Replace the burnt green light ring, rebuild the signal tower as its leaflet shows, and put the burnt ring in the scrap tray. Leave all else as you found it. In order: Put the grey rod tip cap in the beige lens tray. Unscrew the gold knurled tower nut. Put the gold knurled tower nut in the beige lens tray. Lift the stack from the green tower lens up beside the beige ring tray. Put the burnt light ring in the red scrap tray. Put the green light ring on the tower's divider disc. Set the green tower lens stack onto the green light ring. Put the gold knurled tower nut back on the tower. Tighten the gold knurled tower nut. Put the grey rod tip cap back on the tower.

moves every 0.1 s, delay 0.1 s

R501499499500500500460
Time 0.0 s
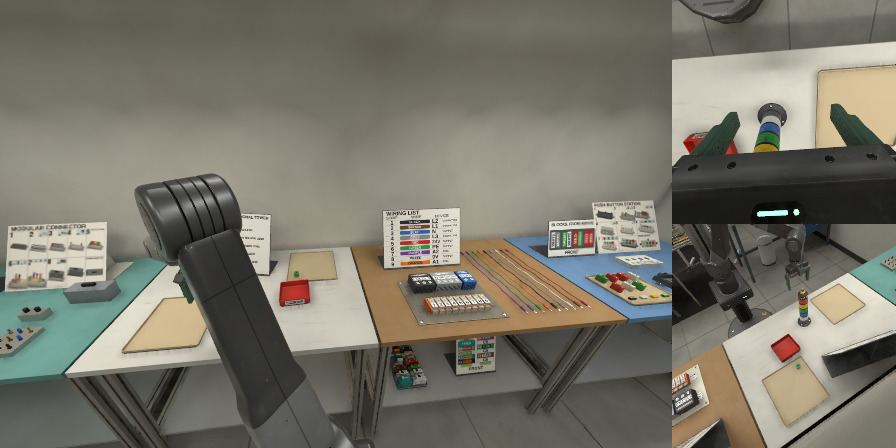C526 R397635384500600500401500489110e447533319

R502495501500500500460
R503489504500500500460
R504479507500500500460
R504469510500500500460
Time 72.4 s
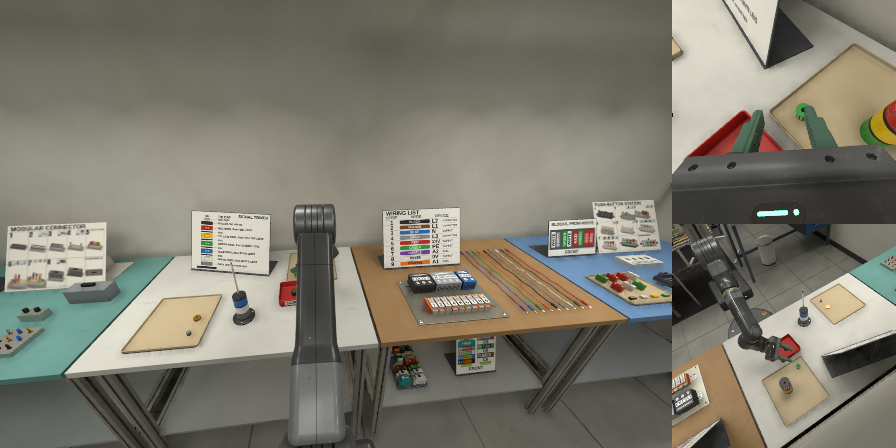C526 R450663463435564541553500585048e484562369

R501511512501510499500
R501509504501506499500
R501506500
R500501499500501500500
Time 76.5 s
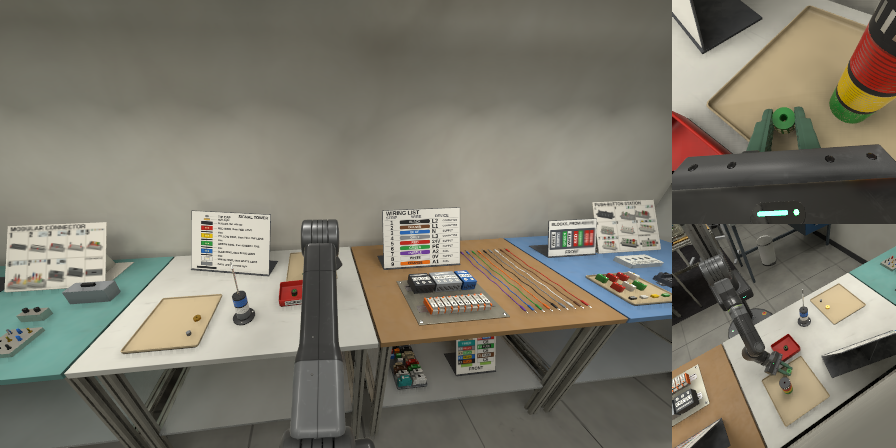C526 R460681475445564553569500572024e486576378

R496472495500497500500
R491466489500494500500
R484460481500493500500
R478458474500491500500
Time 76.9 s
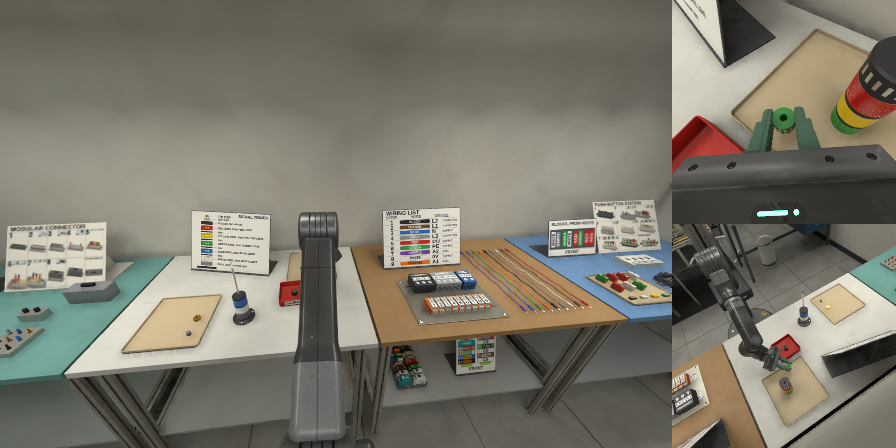C526 R458670473442564551566500575024e486569374

R474459470500490500500
R472461469500490500500
R471463467500490500500
R471464466500490500500
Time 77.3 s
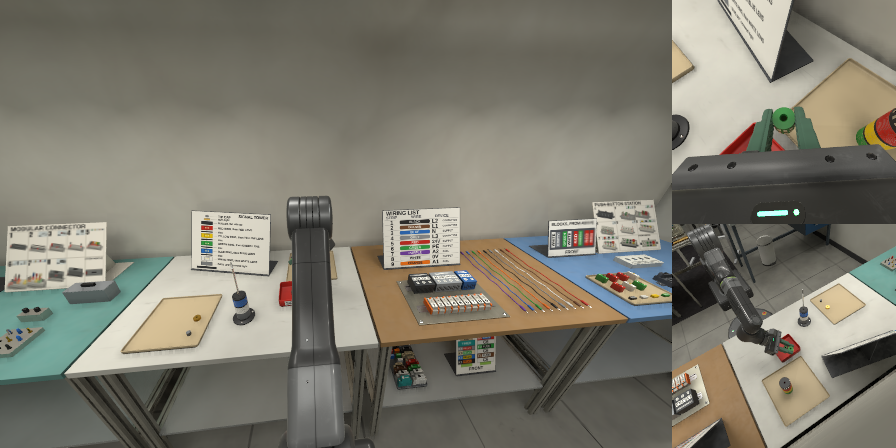C526 R447653461436564543556500583024e482555363

R471465466500490500500
R470466466500490500500
R470467465499490500500
R470468464499490500500
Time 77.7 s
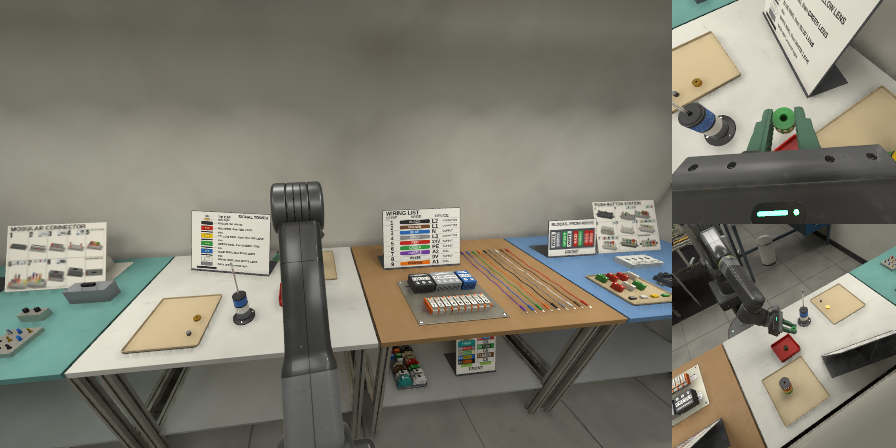C526 R432636445430564532541499591024e478544351

R469469464500490501500
R469470463500490501500
R468471463500490500500
R468473463500491500500
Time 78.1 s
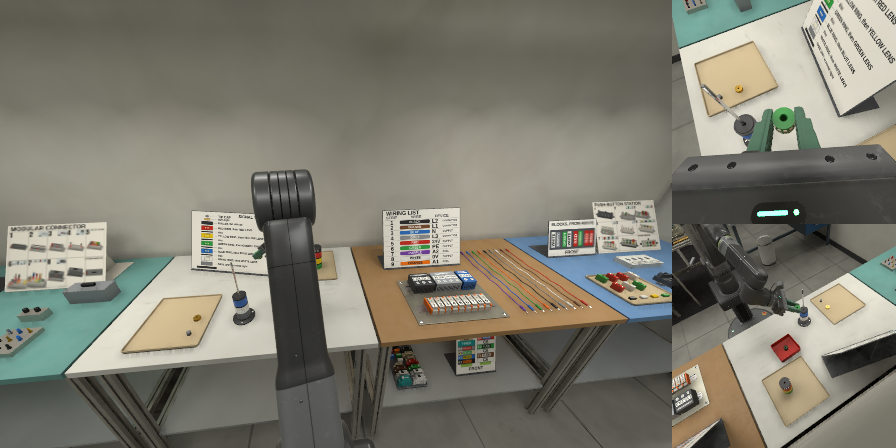C526 R419622429426564521527500596024e474536339

R469477463500491500500
R472483466500491500500
R478491474500493500500
R486497483500496500500
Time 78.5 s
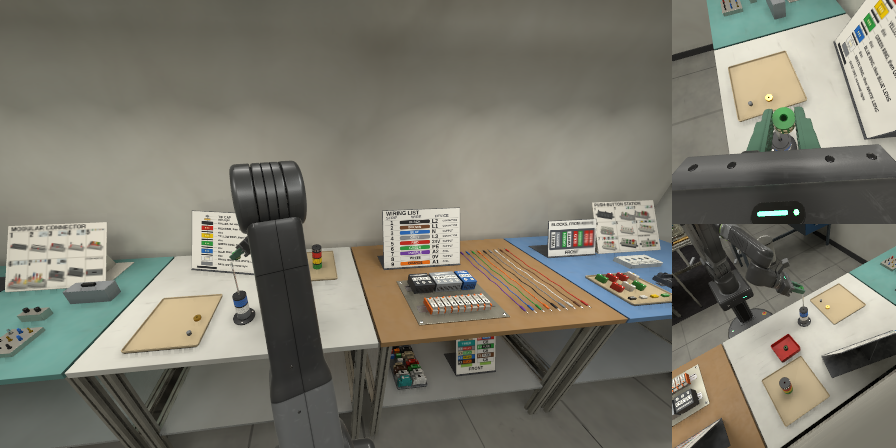C526 R405614415424564511514499599024e471530329

R494499491
hold
hold
hold
hold
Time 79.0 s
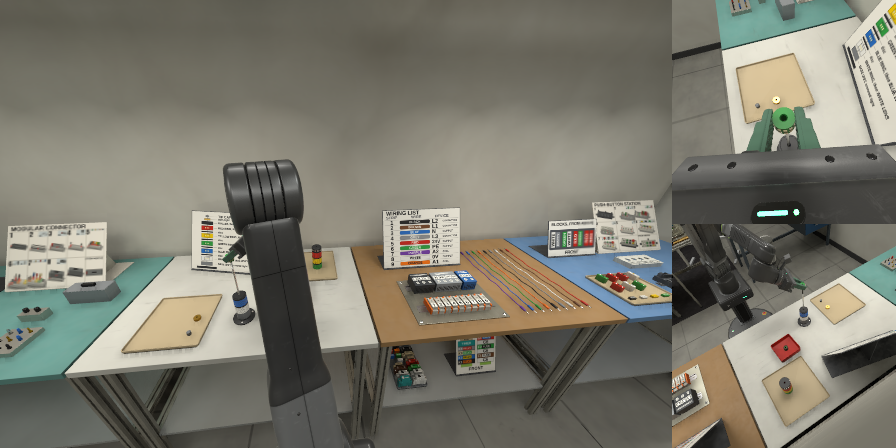C526 R403614411424564510512499599024e470530327

hold
R502499499
hold
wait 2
R500504499
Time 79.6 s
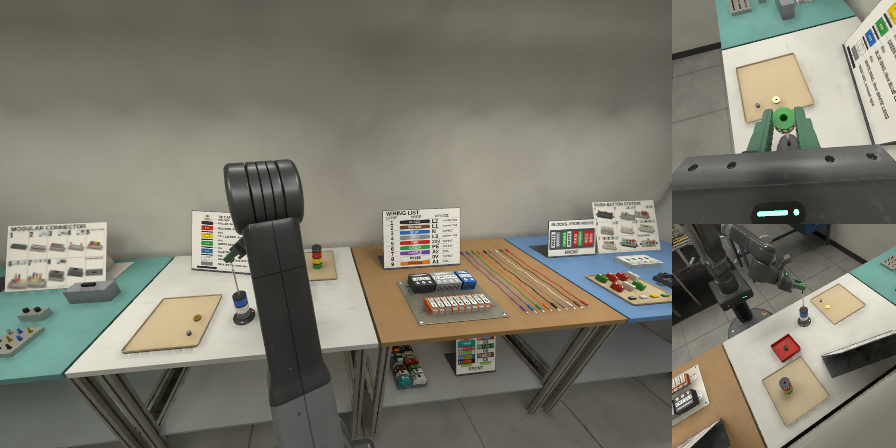C526 R403614412424564510512499599024e470529327

R500509499
R500513499
R501516499
R501524499
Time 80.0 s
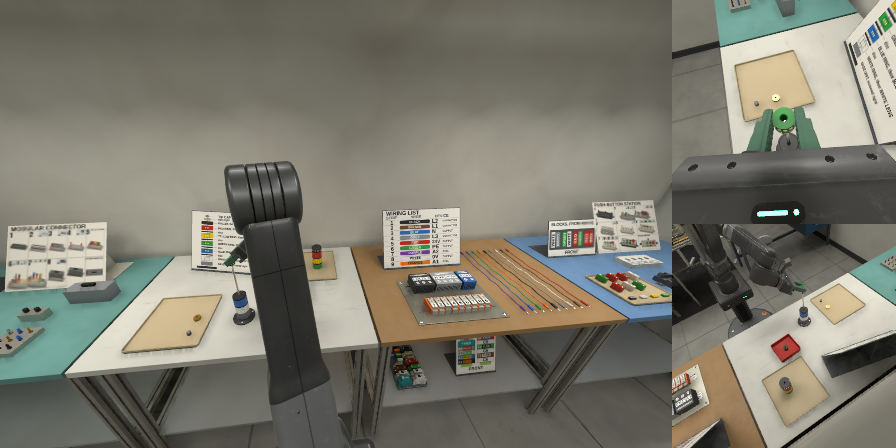C526 R403618412424564510512499599024e470530329

R501533499
R501537499
R501538499
R500539499
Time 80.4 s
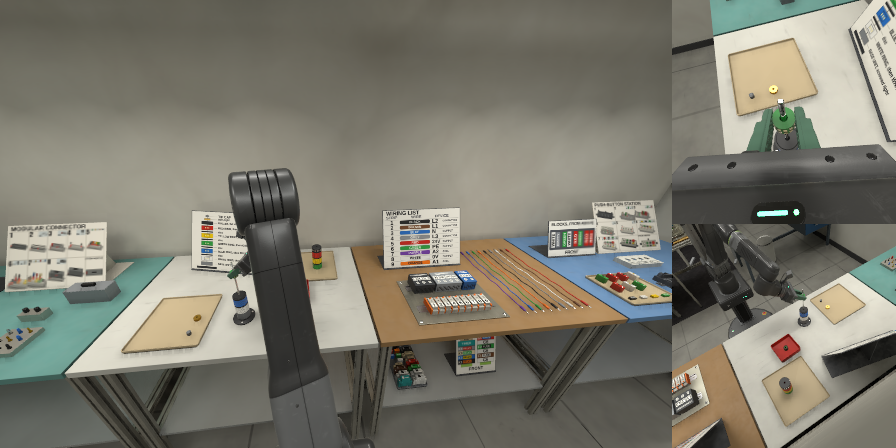C526 R403631412424564510512499599024e467534335

R500538499
R501533499
R501526498
R501517499
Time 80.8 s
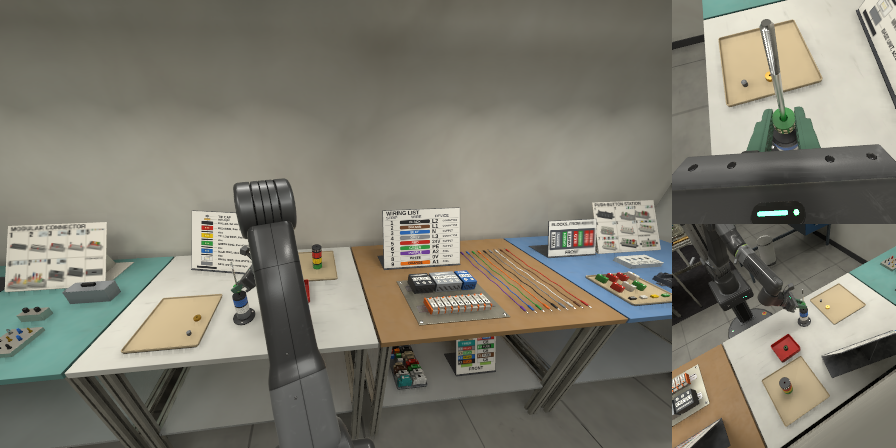C526 R403649412424564510512500599024e464541344

R501509499
hold
R501500499
hold
hold
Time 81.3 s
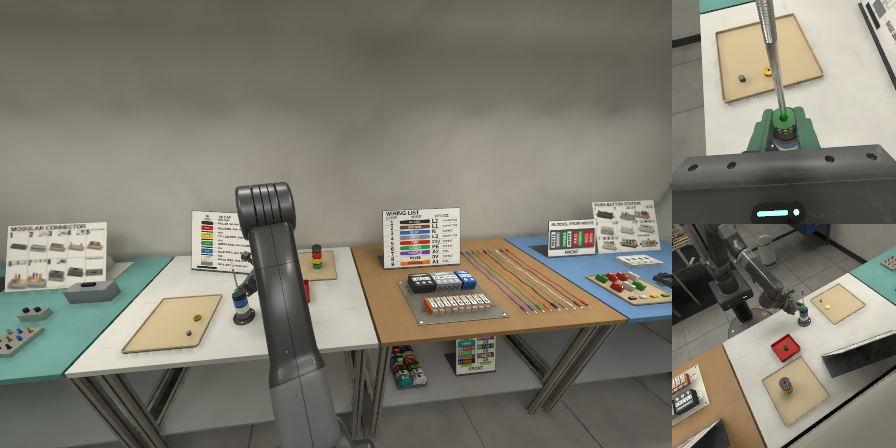C526 R403653412424564510512499599024e463543347

R500500499499500500526
hold
hold
hold
hold
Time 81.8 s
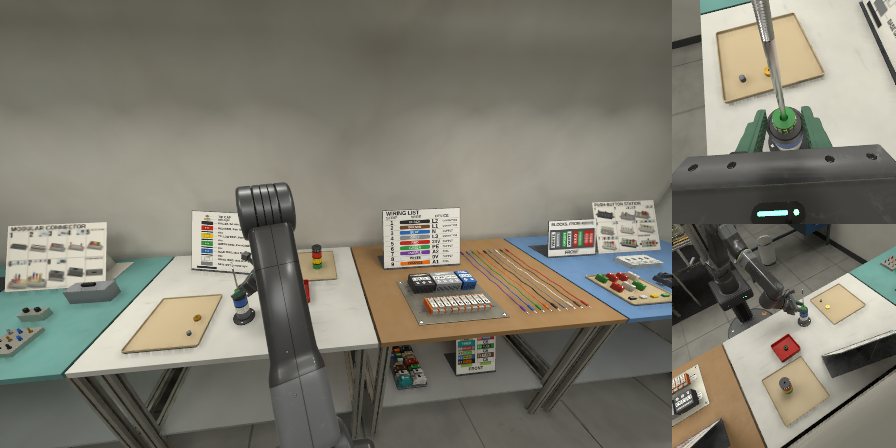C526 R403653412424564509512500599051e463543347

hold
R505496499
R511492498
R519488501501501500500
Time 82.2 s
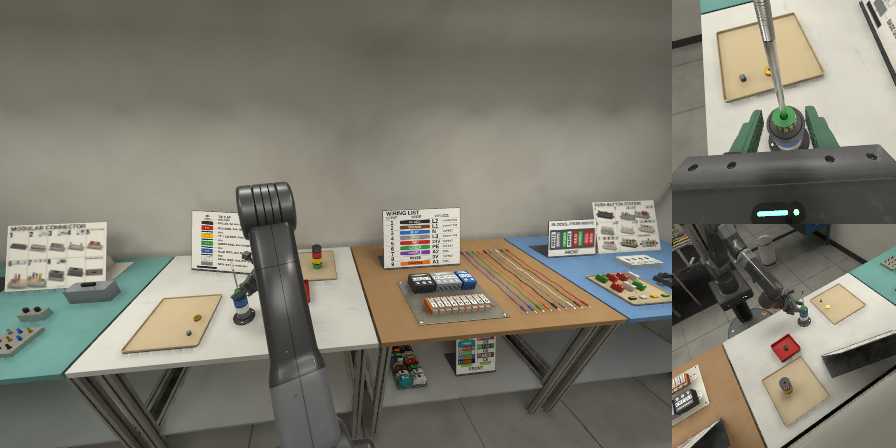C526 R403653411424564509512500599050e464543347

R526486506501504500500
R532486516500507500528
R536487527500510500500
R537489536500511500500
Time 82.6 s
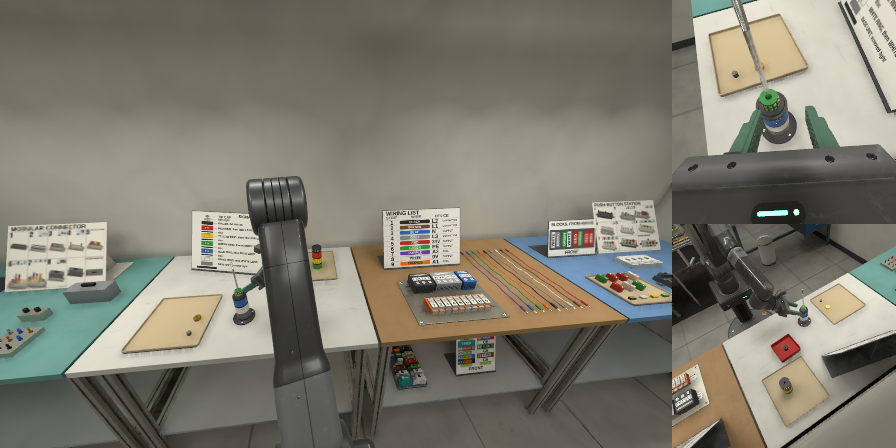C526 R416647417425564515520500598050e470540344

R537491539500512500500
R536493540500512500500
R535494541500512500500
R534495542500512500500
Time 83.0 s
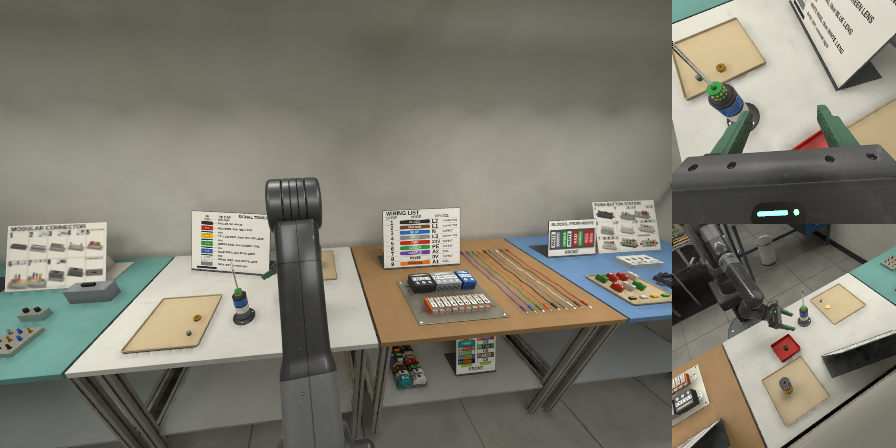C526 R432643434429564528537500593078e477541348

R534496542500512500500
R534497542501512500500
R534497543501512500500
R533499543500512500500
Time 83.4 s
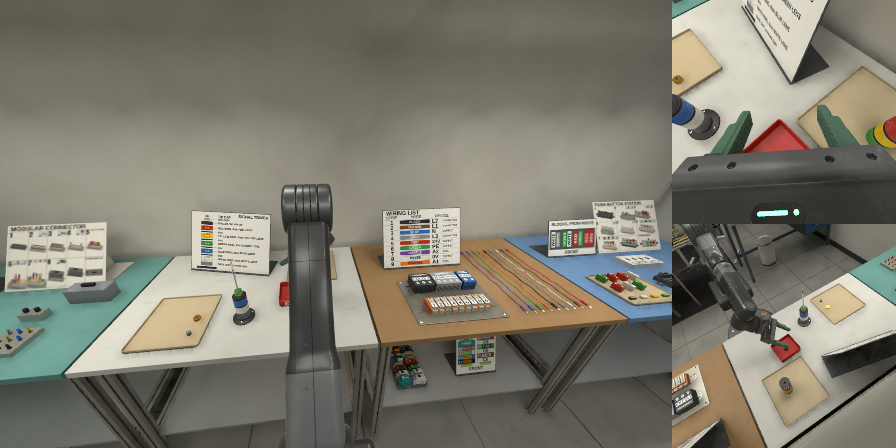C526 R447642453435564540553500585078e482545354

R533500543500512500500
R533502543501512500500
R533503542501512500500
R531506540501511499500
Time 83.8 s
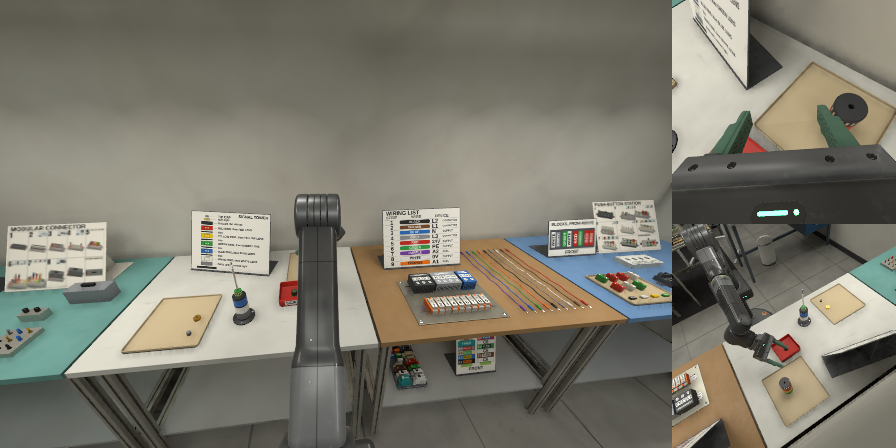C526 R462643472443564551567501574078e487553362

R529508537501511499500
R524508530500509500500
R516506520500506500500
R509504510501504500500
